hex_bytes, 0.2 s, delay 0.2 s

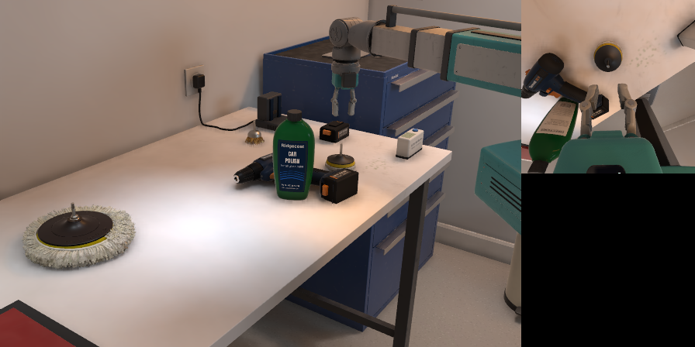R 208 436 1420, 0 100 0, 99 0 15, 28. Camera 1388, 0 39 92, 100 0 0

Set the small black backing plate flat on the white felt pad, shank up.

800800800800800800999
